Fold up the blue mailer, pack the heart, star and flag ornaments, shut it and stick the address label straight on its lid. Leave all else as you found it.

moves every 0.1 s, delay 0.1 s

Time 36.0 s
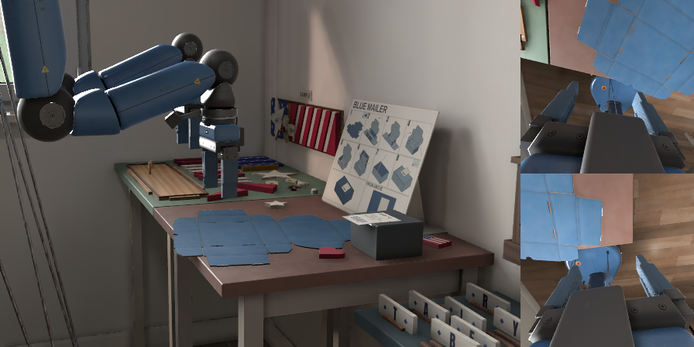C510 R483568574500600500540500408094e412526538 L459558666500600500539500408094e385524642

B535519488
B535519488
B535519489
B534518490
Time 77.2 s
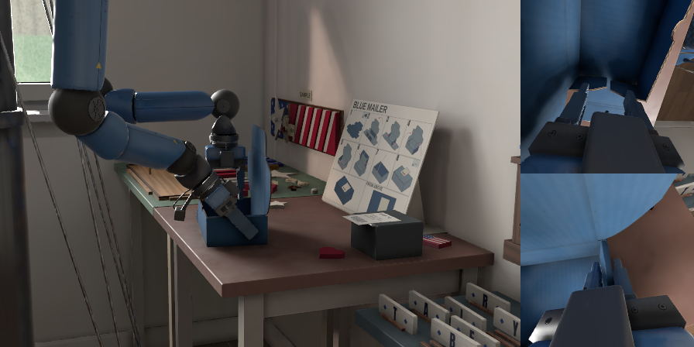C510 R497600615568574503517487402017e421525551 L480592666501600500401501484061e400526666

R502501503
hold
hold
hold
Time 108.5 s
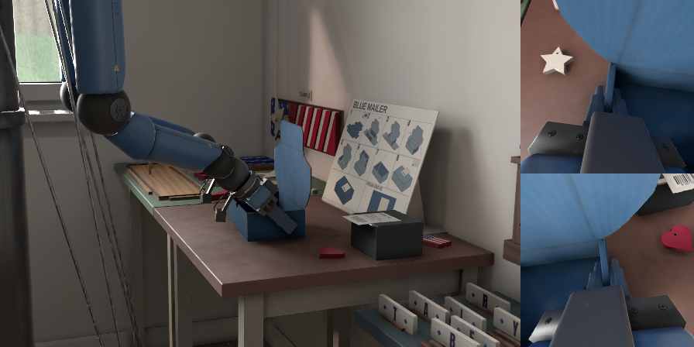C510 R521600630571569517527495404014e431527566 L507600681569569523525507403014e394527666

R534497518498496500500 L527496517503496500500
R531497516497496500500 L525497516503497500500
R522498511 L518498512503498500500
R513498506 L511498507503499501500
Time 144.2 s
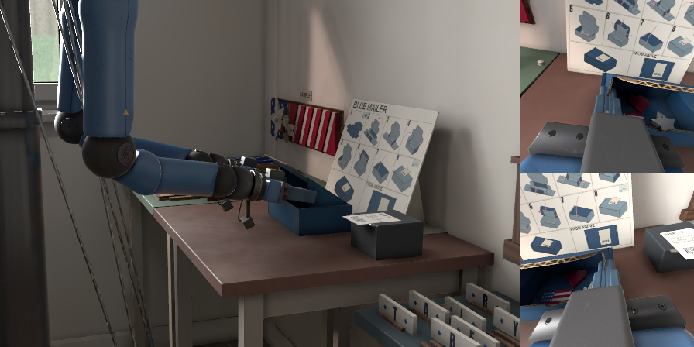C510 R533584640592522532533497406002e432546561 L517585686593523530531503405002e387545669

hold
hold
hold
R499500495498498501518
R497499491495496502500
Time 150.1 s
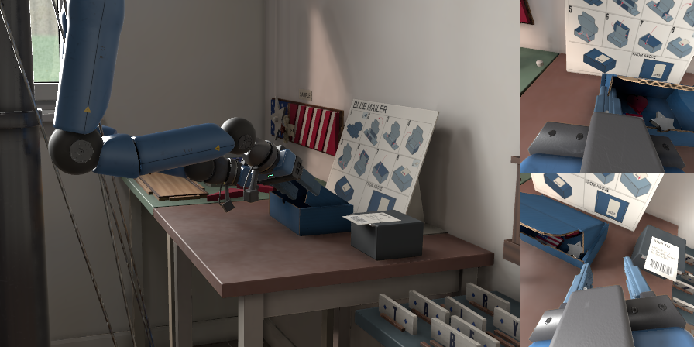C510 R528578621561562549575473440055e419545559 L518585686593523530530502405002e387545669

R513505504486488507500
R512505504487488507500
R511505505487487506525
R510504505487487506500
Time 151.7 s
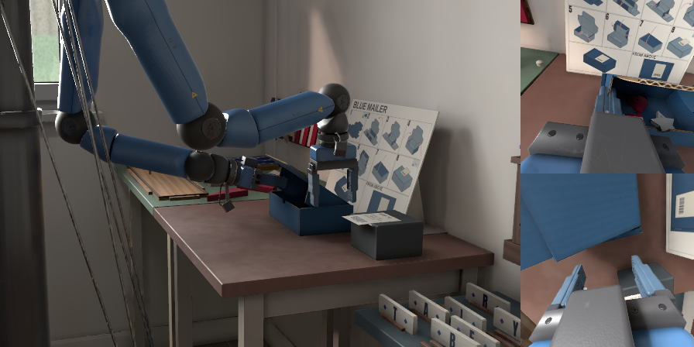C510 R543586630502600504596497528080e473536588 L518585686593523530530502405002e387545669

R500500500499499500500
hold
hold
R495504514498500500500
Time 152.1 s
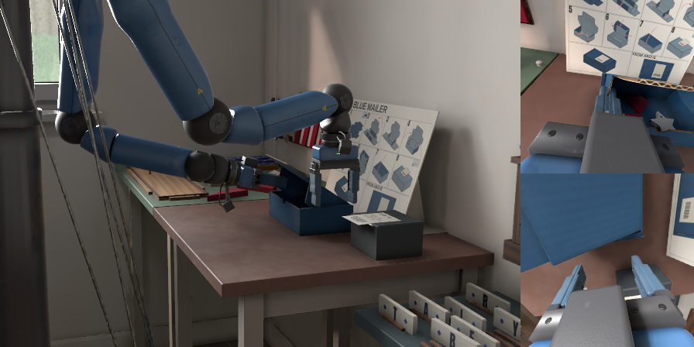C510 R544586631501600500595500532080e475535590 L518584686593523530530502405002e387545669

R490508525495500499500
R493509519
R497508507 L499500501500500500524
R499509500
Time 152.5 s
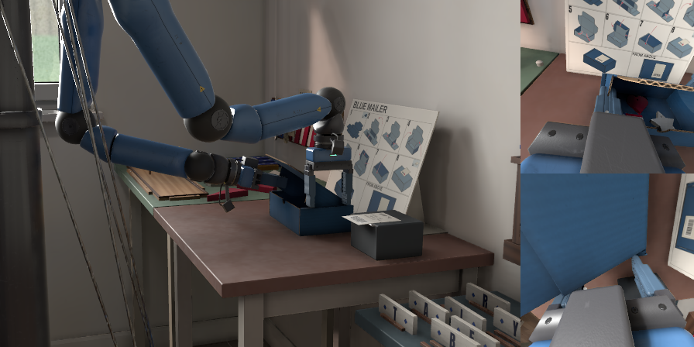C510 R541589638501600495595500532080e475534594 L518585686593523530530502405002e387545669

R500510499
R500513499
R500514499
R500514499 L502500500
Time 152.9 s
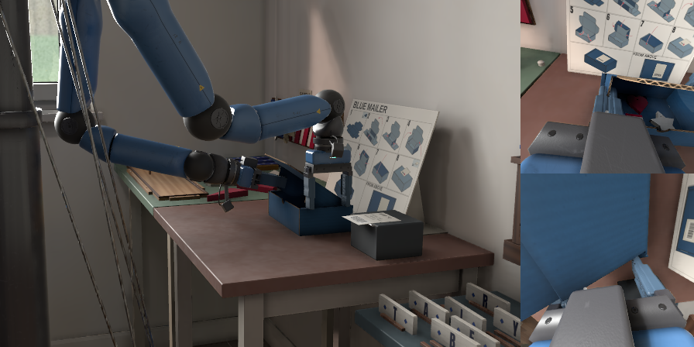C510 R541590638501600496595500533080e475533594 L517584686593523530531502405011e387545669

R500514498
hold
L501501500
R500514498 L494499498
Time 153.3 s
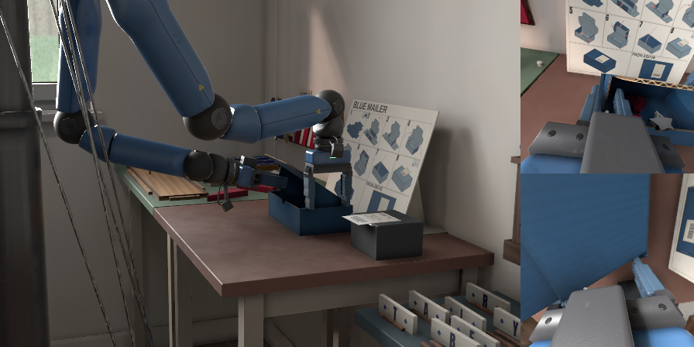C510 R541590638501600496595500533080e476533594 L517584686593522530530502405026e387545669

L485497496
L475495493
L470491489500500500474
L478486481499500504500
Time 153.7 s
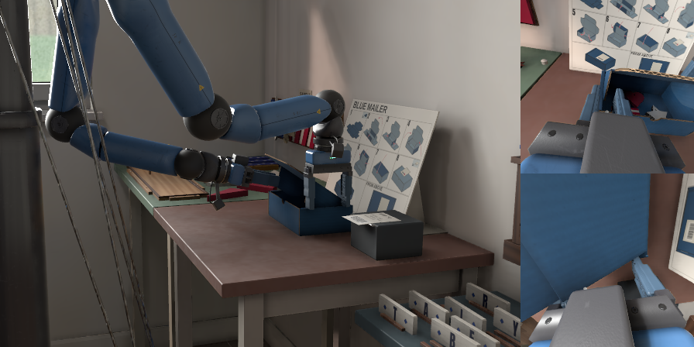C510 R541590638501600497595500533080e476533594 L510582684593523530530502405026e380544670

L489483473497499508500
L495480467496499510500
L496475462495500513500
L501470461494500515500
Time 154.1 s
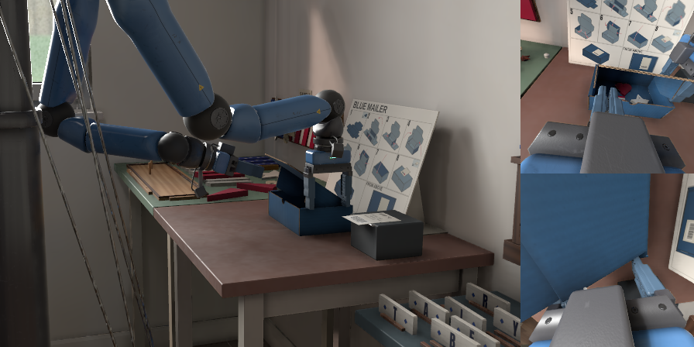C510 R541590638501600496595500533080e476533594 L502575673590532530531501405000e374542677

L513468463494499515500
L521471468495499514500
L523477477496500511500
L519485486497500507500
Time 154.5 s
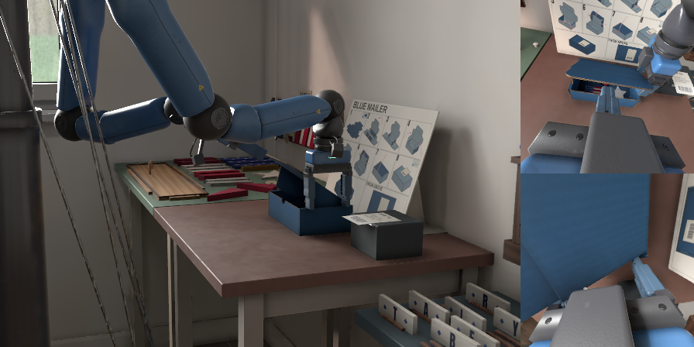C510 R541590638501600496595500533080e476533594 L504561656580553527532500405000e388545676

L511494495
L505499500
hold
hold
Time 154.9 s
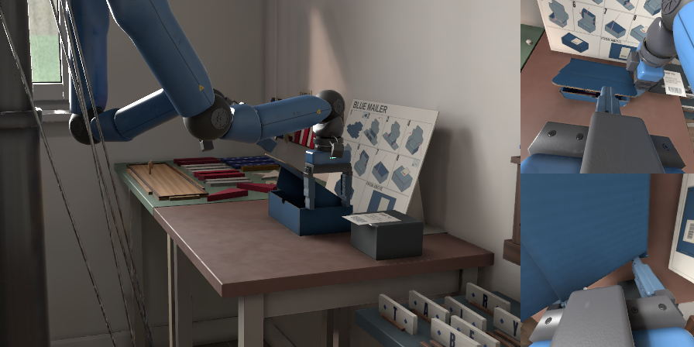C510 R541590638501600497595500533080e476533594 L509557652577558526532500405000e396546672

hold
hold
L504502502
L505503502
hold
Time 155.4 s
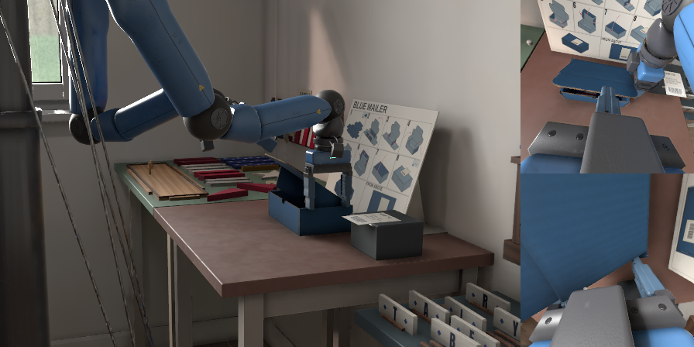C510 R541590638501600497595500533080e476533594 L509557653577558526532500405000e396546672

hold
L503501501
hold
L503502501
L506508502500500501500
L509515503500500502500
L510514503
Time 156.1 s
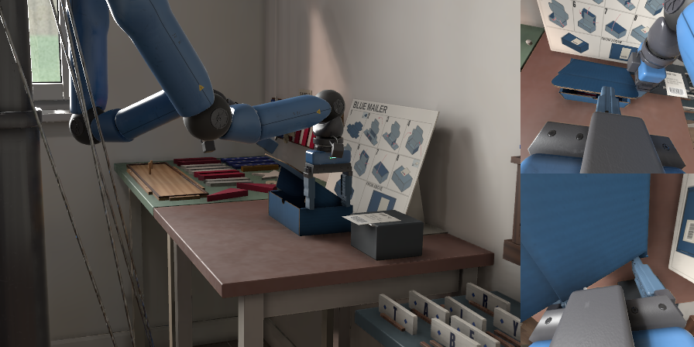C510 R541590638501600497595500533080e476533594 L510559653577558526532500405000e396546671

L509510503
L506511502
L503515501
L501519500
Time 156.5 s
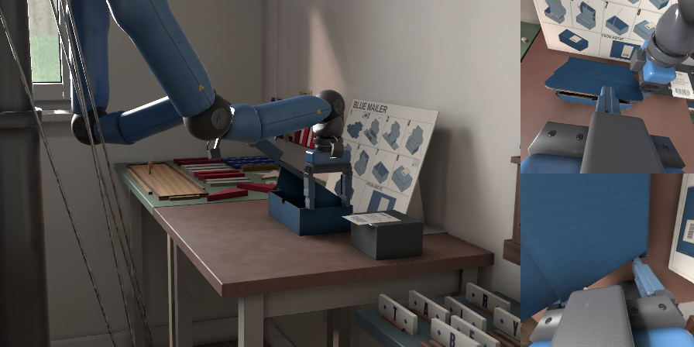C510 R541590638501600497595500532079e476533594 L513563654576559526532500405000e397546671

L501521500
L503525500500500502500
L505528501499500504500
L510529502498500506500
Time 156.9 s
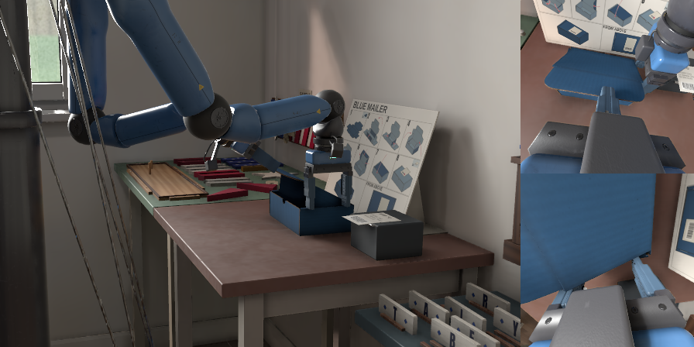C510 R541590638501600496595500532079e476533594 L511571654576560526532501405000e395546672

L516528503497500507500
L520523504495500511500
L522517504494500514500
L519512504495500514500
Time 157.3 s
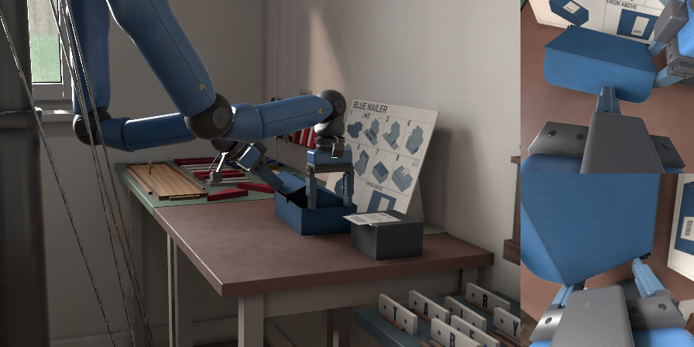C510 R542590638502600496595499530079e476533595 L514582655567570524533501405000e400547669

L513508503496500512500
L503498500497500509500
L492489497497500506500
L487481495498500504500
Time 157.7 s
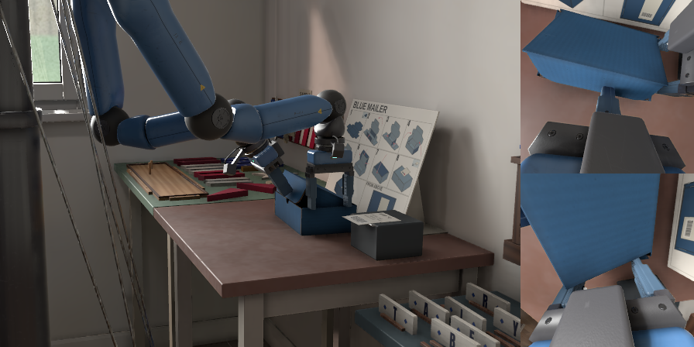C510 R542590638502600496595499530079e476533594 L518585656553583519533501405000e410546666

L485476495499501504520
L482473497501506507500
L479473500503511510540
L492475506505514509500
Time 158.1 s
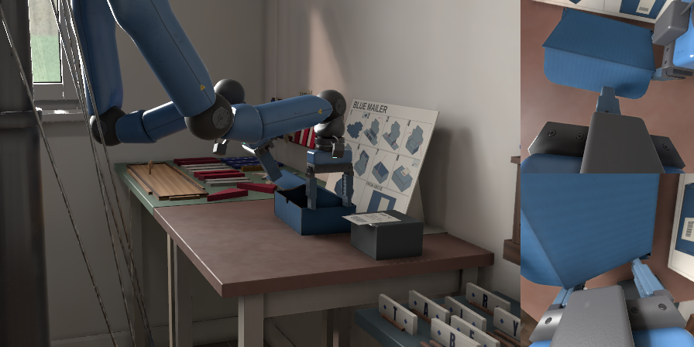C510 R541590638501600496595500531078e476533594 L510574654547587516529502404000e409546667

L511477512507516507500
L525484517507516505500
L530492516506514503500
L521496511504509502500
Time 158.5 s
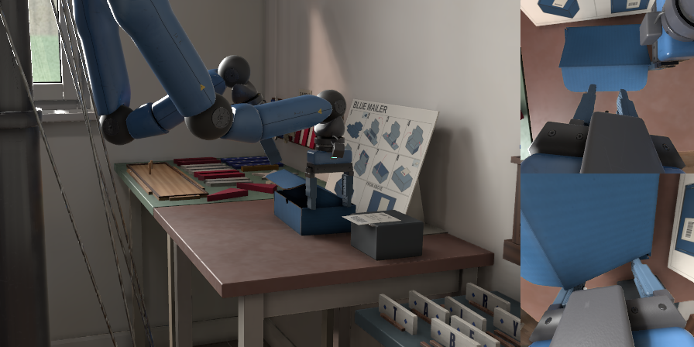C510 R541590638501600496595500531078e476533595 L512565658541590514506513401040e417545665

L509499504
hold
hold
hold
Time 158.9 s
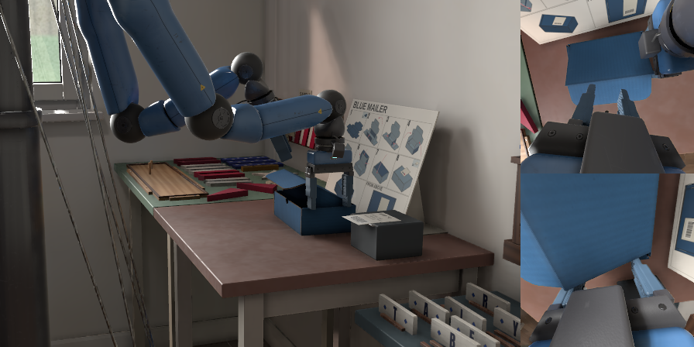C510 R541590638501600496595500531078e476533595 L517564661541590514498516401040e422544665

hold
L501501500
L500501500
hold
hold
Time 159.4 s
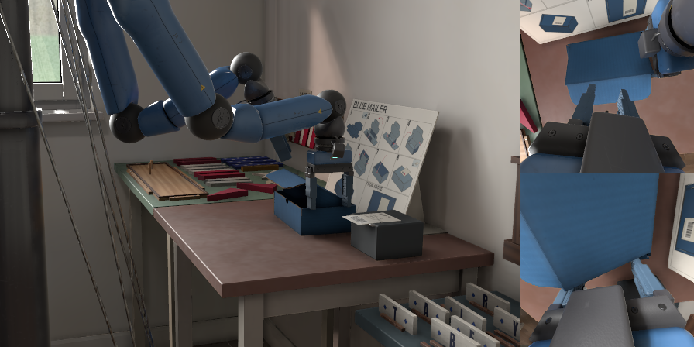C510 R541590638501600496595500531078e476533595 L517564661541590514498516401040e422544665

hold
L501501501509519503500
L501501500518539506500
L502501500521547507500
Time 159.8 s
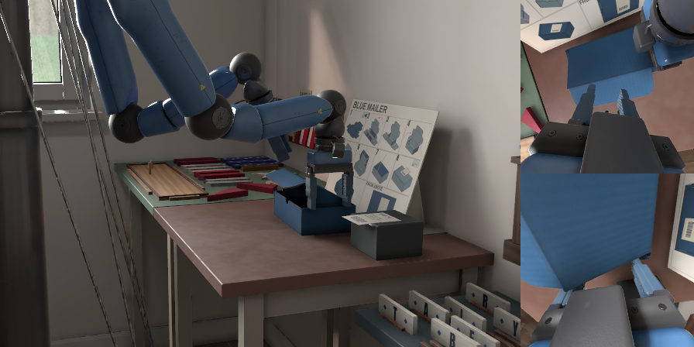C510 R541590638501600496595500531078e476533595 L517564661541590514478525406040e422544665

L502501501521547508500
L502501501522547508500
L502503501520544507500
L505518502512530504500
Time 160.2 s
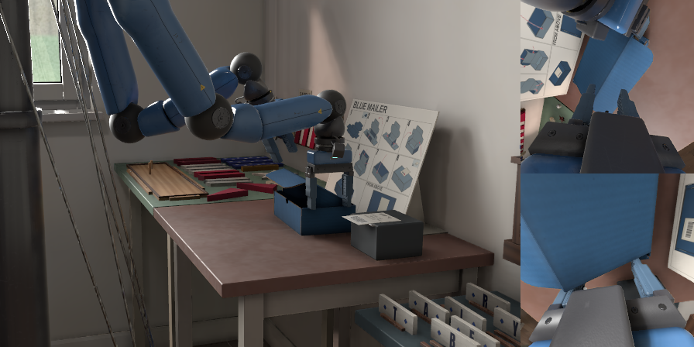C510 R541590638501600496595500531078e476533595 L517564661541590514422543455040e422544665

L507533504504514501500
L508532504
L509523503500501500500
L513517504
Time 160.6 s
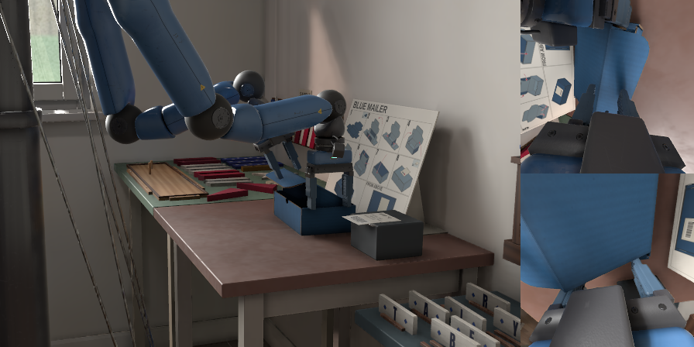C510 R541590638501600496595500531078e476533595 L519575662542590512413543475040e419545666

L517514505
L521511506499500502500
L521509507499500505500
L516505505
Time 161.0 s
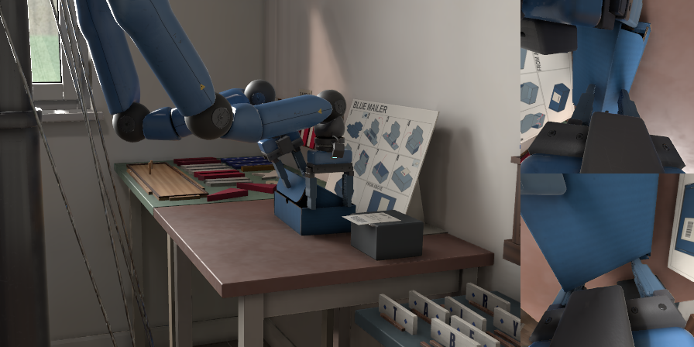C510 R542590638501600496595500531078e476533595 L525580663539592511412540475041e424544666

L508502503500499501500
hold
hold
L501507501502500492500
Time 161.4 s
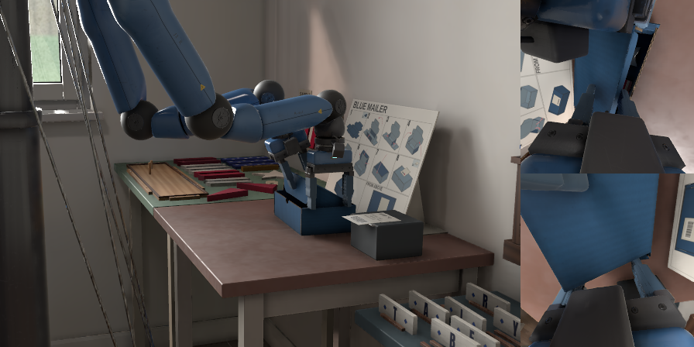C510 R542590638501600496595500531078e476533595 L527581664536593511411538474041e429542666

L499512501504500486500
L496514500505500483500
L496511500505500485509
L497507500502500494500
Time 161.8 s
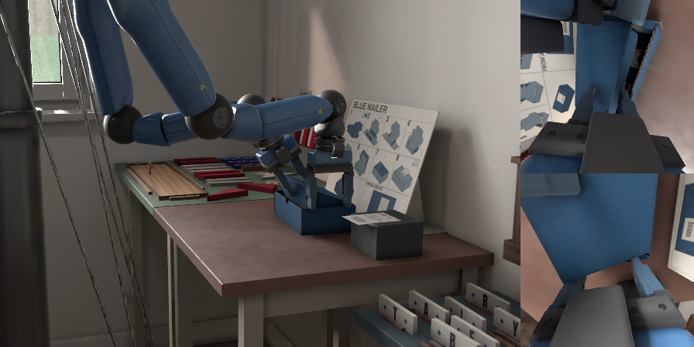C510 R541590638501600496595500531078e476533595 L526585664553583515420556477041e418545667

L498504500499500504500
L496503500497500512500
L493505499495500517511
L490505498495500519500
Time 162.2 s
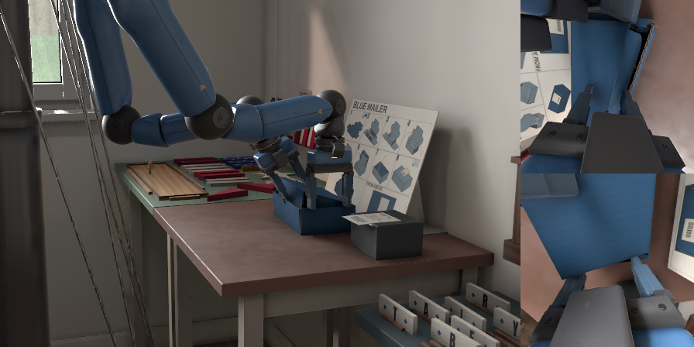C510 R541590639501600496595500532078e476533595 L524586663547587514416549476054e417545667

L485508497495500521500
L486512497494500521500
L491514498494500520500
L494514498496500517500
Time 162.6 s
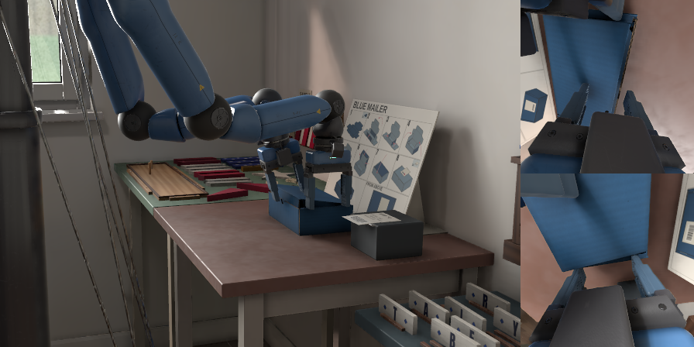C510 R541590639501600496594500533080e476533595 L519589662521598506406522473061e427543666

L498512499497500512500
L500508500498500507500
hold
hold
